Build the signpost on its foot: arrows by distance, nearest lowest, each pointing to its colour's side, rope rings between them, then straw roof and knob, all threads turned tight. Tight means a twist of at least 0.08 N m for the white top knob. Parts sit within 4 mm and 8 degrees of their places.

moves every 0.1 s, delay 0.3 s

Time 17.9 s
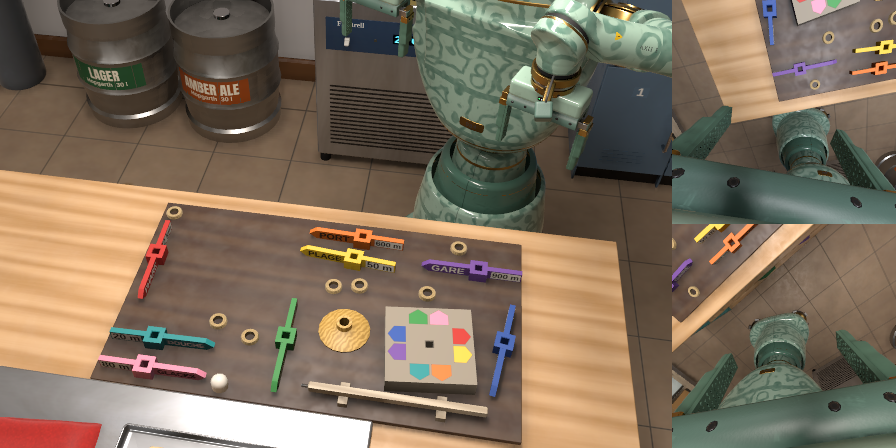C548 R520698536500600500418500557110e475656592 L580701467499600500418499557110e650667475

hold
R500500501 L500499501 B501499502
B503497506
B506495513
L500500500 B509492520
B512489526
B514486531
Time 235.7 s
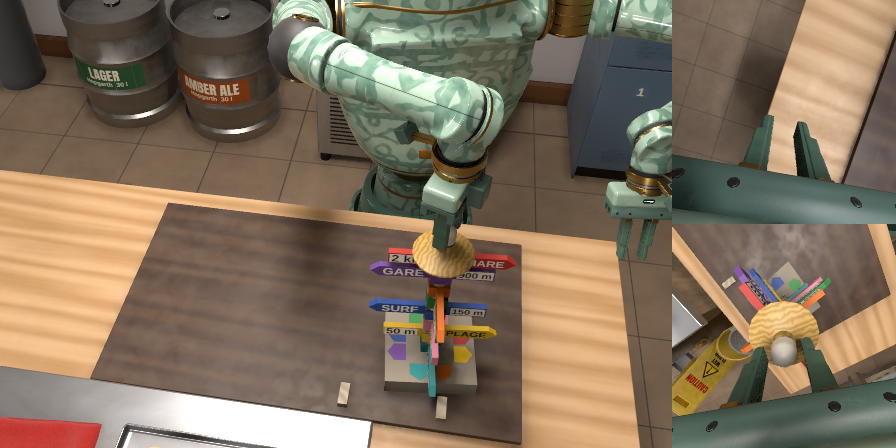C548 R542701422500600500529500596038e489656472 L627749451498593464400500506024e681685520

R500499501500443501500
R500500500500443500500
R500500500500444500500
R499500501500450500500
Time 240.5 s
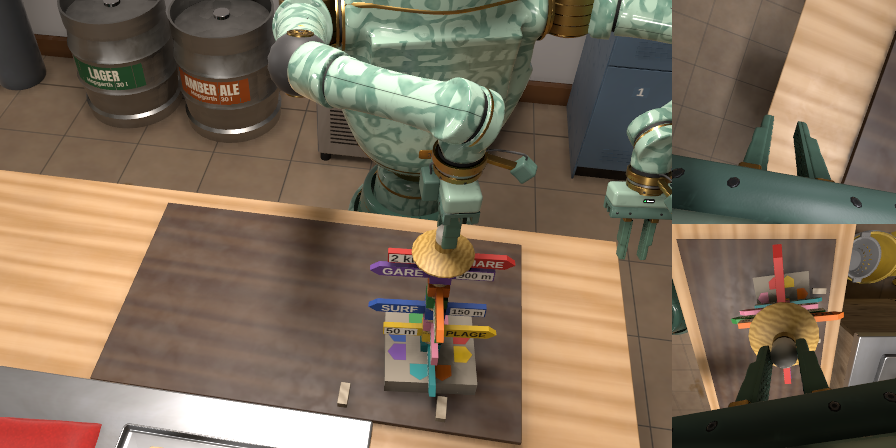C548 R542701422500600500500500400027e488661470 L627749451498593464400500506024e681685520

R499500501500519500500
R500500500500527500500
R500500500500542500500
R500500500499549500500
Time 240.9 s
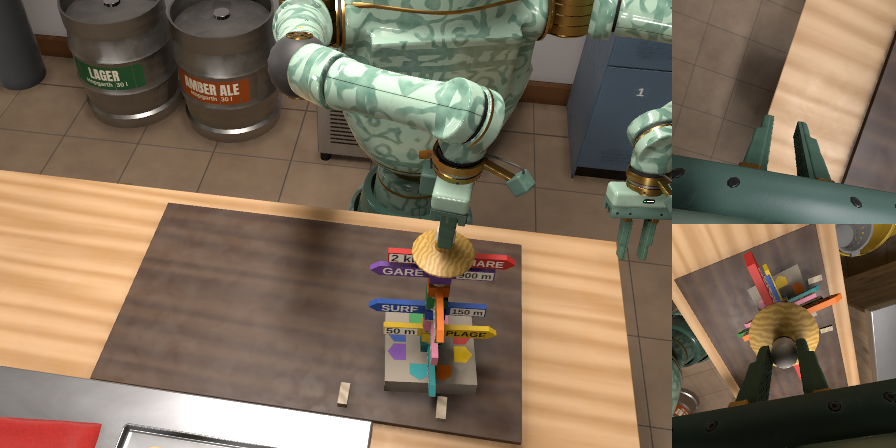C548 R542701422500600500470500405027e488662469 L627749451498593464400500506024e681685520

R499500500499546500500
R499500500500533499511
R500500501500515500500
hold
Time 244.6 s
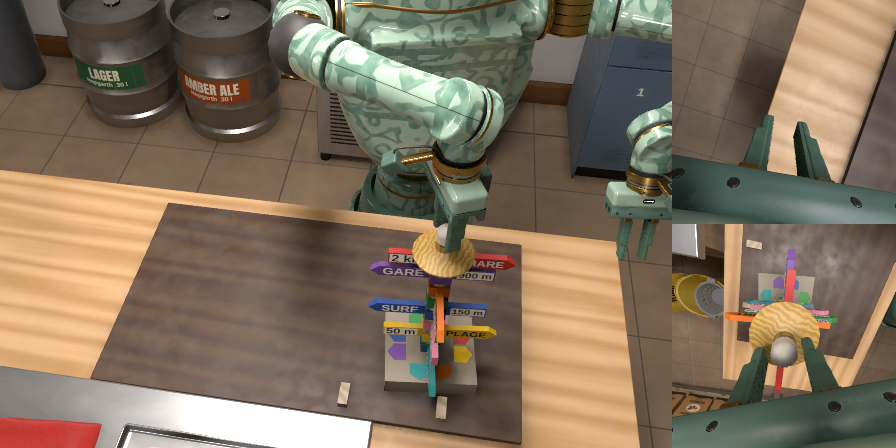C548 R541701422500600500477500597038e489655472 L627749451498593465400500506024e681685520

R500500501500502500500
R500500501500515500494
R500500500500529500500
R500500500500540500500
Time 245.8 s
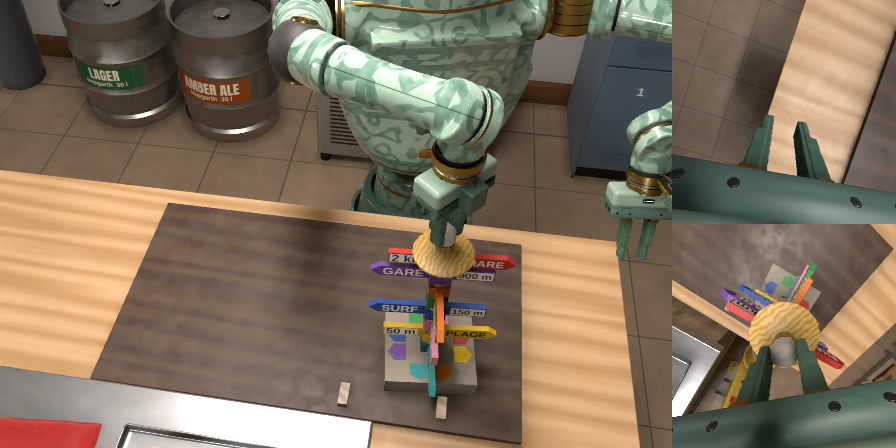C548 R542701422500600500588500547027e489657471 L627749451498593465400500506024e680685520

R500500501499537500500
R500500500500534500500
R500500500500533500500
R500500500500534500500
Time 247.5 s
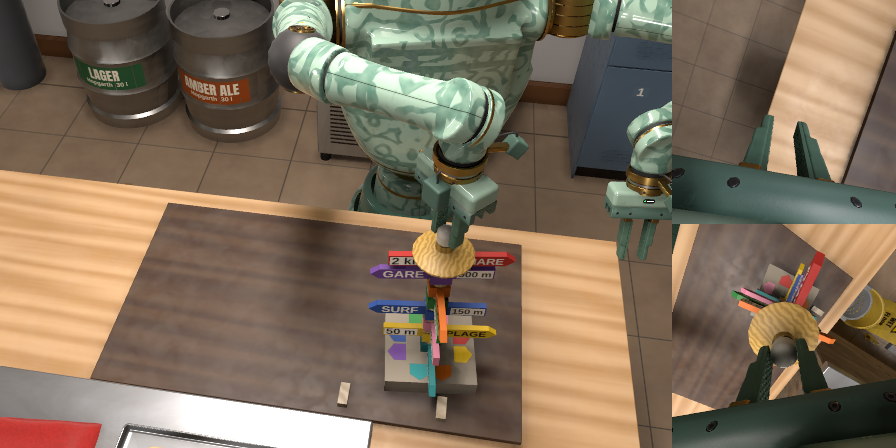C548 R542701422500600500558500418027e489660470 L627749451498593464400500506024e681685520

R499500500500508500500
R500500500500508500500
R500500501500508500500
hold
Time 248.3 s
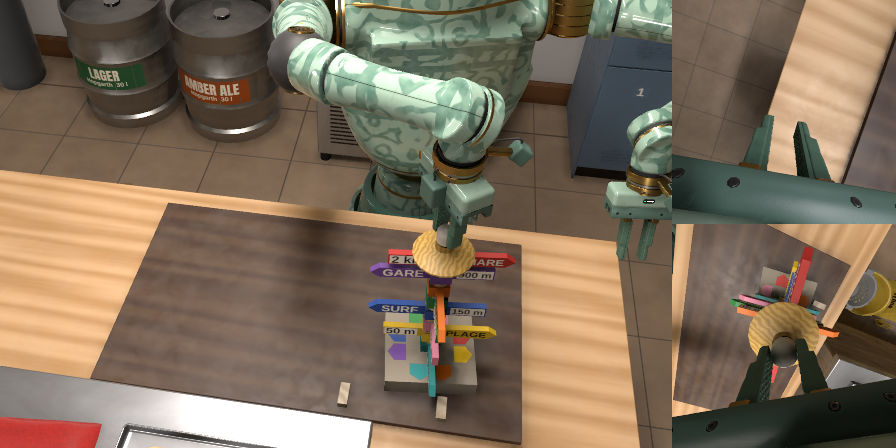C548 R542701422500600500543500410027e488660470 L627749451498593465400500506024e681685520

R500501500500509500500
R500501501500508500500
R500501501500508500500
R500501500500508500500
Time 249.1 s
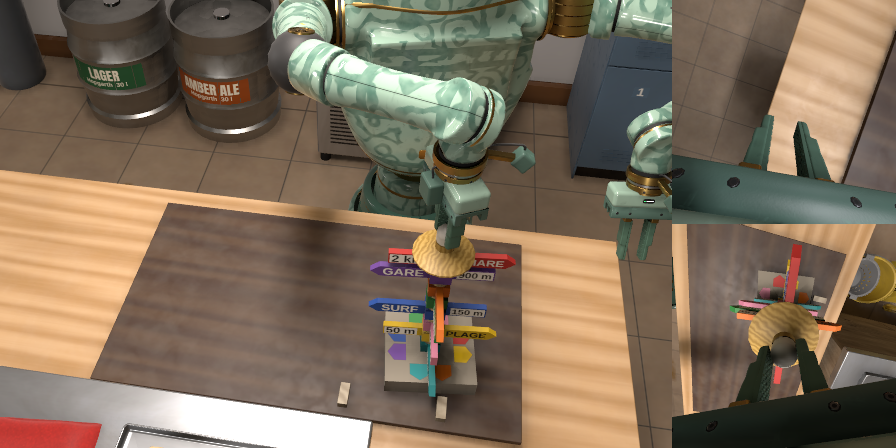C548 R542701422499600500527500404027e489660470 L627749451498593464400500506024e681685520

hold
hold
hold
R500500500500500500500
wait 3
R500500501500501500523
hold
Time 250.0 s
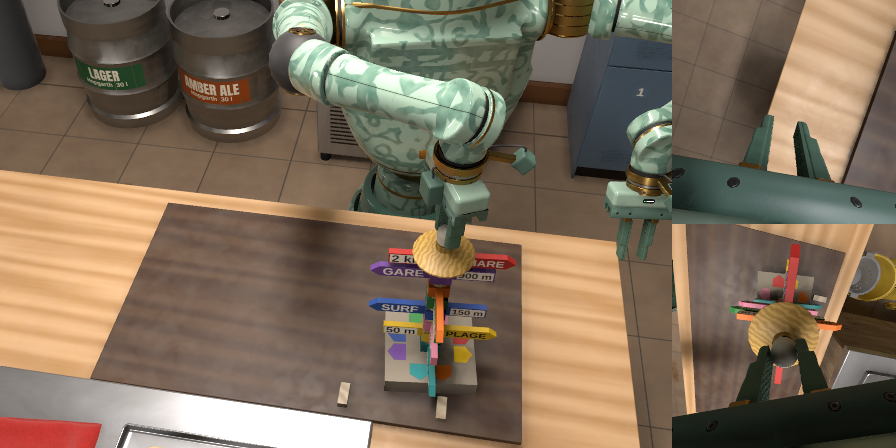C548 R542701422499600500527500404027e489660470 L627749451498593464400500506024e681685520

hold
R499500500500501500500
hold
R499497501
R500491501
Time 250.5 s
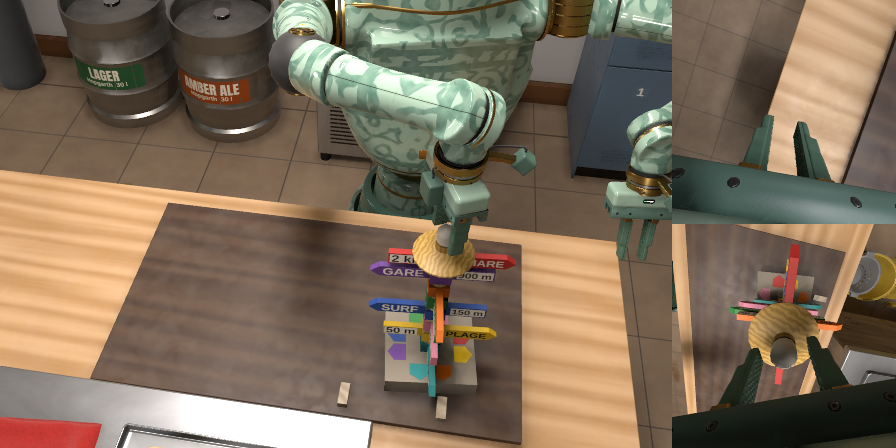C548 R542702422499600500526500403050e489660470 L627749451498593465400500506024e681685520

R500483501
R500477501
R500470501
R500464500
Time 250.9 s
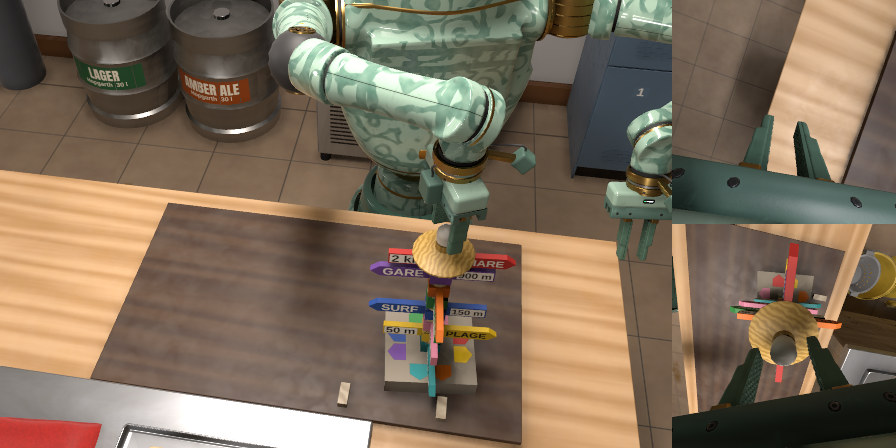C548 R542699422499600500525500403050e490658471 L627749451498593465400500506024e681685520

R500461500
R500462500
R500469501
R500479501
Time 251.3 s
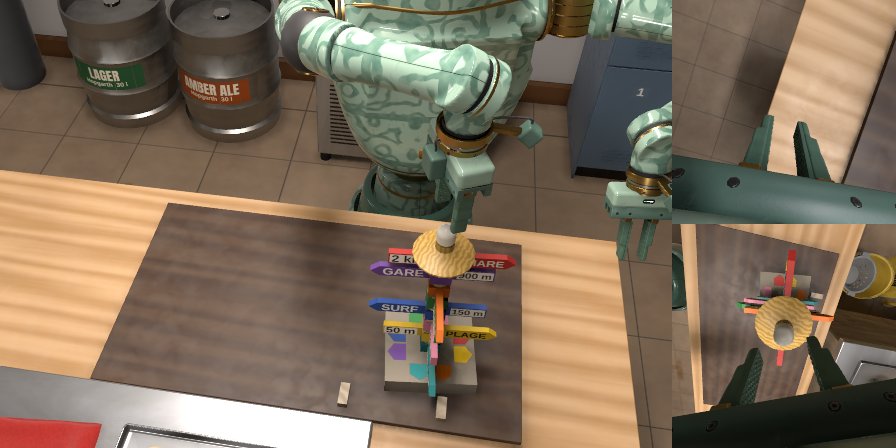C548 R542688422499600500525500403050e495653474 L627749451498593465400500506024e681685520

R499489500
hold
R500499501
hold
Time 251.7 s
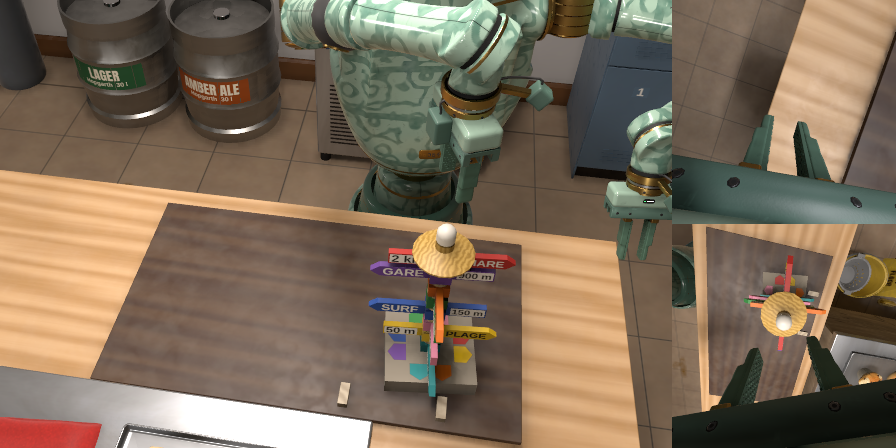C548 R542675422499600500525500403050e505648478 L627749451498593464400500506024e681685520

hold
hold
hold
hold
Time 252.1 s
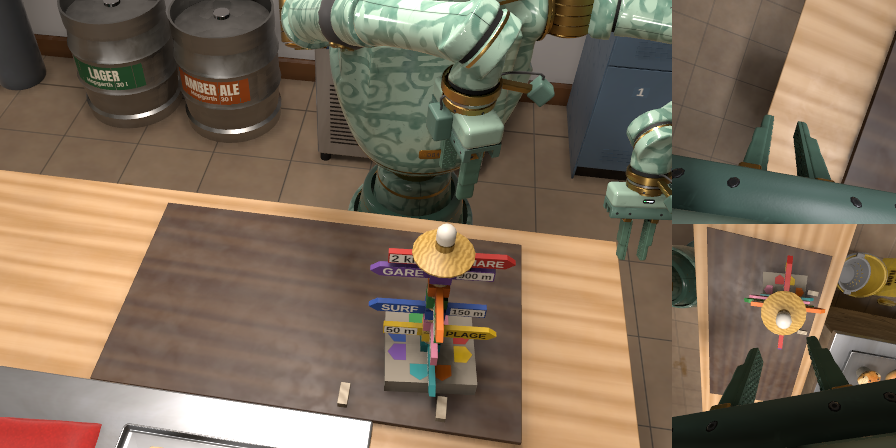C548 R542674422499600500525500403050e507648479 L627749451498593465400500506024e681685520

hold
hold
hold
hold
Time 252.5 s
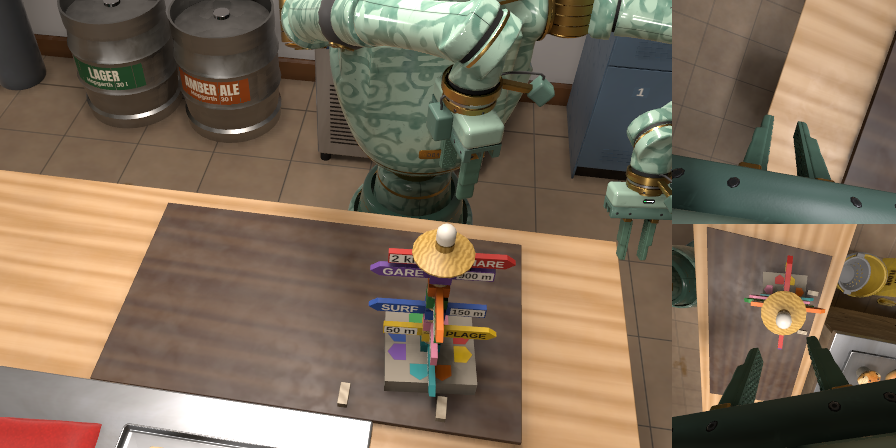C548 R542674422499600500525500403050e507648479 L627749451498593464400500506024e681685520

hold
hold
hold
hold
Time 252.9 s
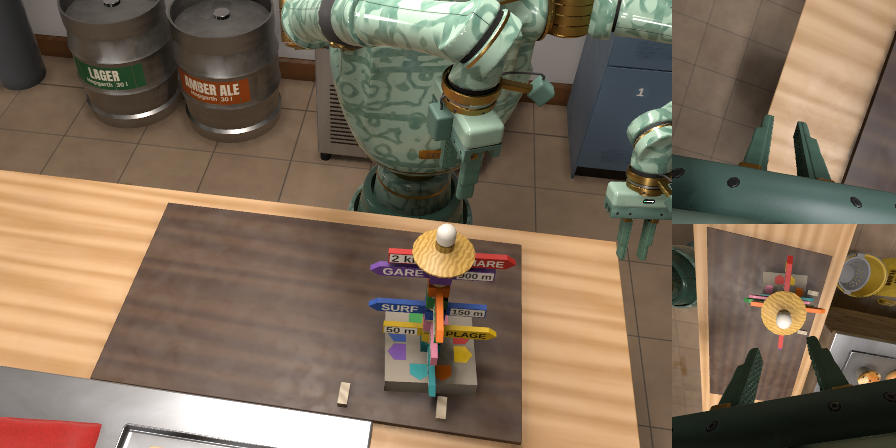C548 R542674422499600500525500403050e507648479 L627749451498593465400500506024e681685520

done
